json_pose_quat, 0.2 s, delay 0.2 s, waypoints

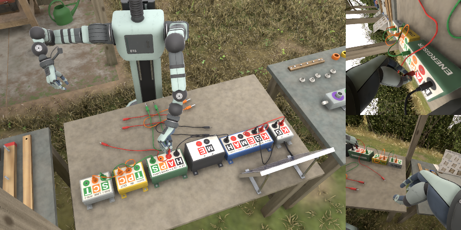R 350 -368 255, 5 53 -85, 99 -10 0, 14, tips 12 21 104, 13 58 105, 6 36 62, -8 34 55. L 670 127 124, 64 29 -71, -43 90 -1, 1, tips 15 -31 105, 13 -51 105, 6 -38 52, -9 -37 47. Base. Camera 1264 117 1238, -58 3 -81, 5 100 0
{"right": {"position": [0.350, -0.368, 0.255], "rotation": [0.185, -0.714, -0.644, -0.204], "gripper": 0.014, "thumb": [0.012, 0.021, 0.104], "index": [0.013, 0.058, 0.105], "middle": [0.006, 0.036, 0.062], "ring": [-0.008, 0.034, 0.055]}, "left": {"position": [0.670, 0.127, 0.124], "rotation": [0.370, -0.207, 0.902, 0.077], "gripper": 0.001, "thumb": [0.015, -0.031, 0.105], "index": [0.013, -0.051, 0.105], "middle": [0.006, -0.038, 0.052], "ring": [-0.009, -0.037, 0.047]}, "base": [0.000, 0.000, 0.000]}

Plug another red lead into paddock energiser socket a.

{"right": {"gripper": 0.015, "middle": [0.005, 0.036, 0.062]}, "left": {"position": [0.669, 0.125, 0.116], "rotation": [0.384, -0.197, 0.897, 0.100], "thumb": [0.016, -0.044, 0.101], "index": [0.015, -0.040, 0.101], "middle": [0.006, -0.038, 0.053], "ring": [-0.009, -0.036, 0.047]}}
